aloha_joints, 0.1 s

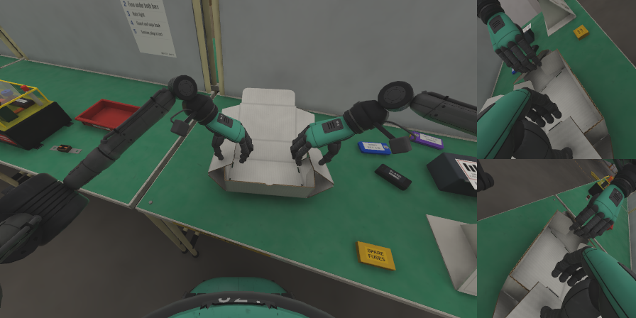R joints 77 70 -80 110 110 -60 -56, 429 -199 137, 4 -1 -100, 8 100 -1, 46, tips 15 17 124, 21 77 126, 4 78 125, -12 78 122, -28 79 109. L joints 53 28 -47 95 81 -84 -43, 450 21 128, -4 1 -100, 8 100 1, 46, tips 15 -17 125, 21 -77 126, 4 -77 126, -12 -78 121, -28 -80 109. Torso joints 279. Base. Head 0 46. Camera 118 0 528, 63 0 -78, 0 -100 0
[0.921, 0.482, -0.827, 1.664, 1.406, -1.470, -0.757, 0.47, 0.015, -0.017, 0.125, 0.021, -0.077, 0.126, 0.004, -0.077, 0.126, -0.012, -0.078, 0.121, -0.028, -0.080, 0.109, 1.337, 1.225, -1.391, 1.912, 1.923, -1.054, -0.977, 0.47, 0.015, 0.017, 0.124, 0.021, 0.077, 0.126, 0.004, 0.078, 0.125, -0.012, 0.078, 0.122, -0.028, 0.079, 0.109, 0.279, 0.000, 0.000, 0.000, 0.001, 0.799]

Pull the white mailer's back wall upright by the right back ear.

[0.922, 0.485, -0.824, 1.677, 1.402, -1.469, -0.735, 0.47, 0.015, -0.016, 0.125, 0.021, -0.077, 0.126, 0.004, -0.078, 0.125, -0.012, -0.078, 0.121, -0.028, -0.080, 0.109, 1.337, 1.224, -1.392, 1.910, 1.923, -1.054, -0.979, 0.48, 0.015, 0.017, 0.124, 0.021, 0.077, 0.126, 0.004, 0.078, 0.125, -0.012, 0.078, 0.122, -0.027, 0.079, 0.109, 0.279, 0.000, 0.000, 0.000, 0.003, 0.799]
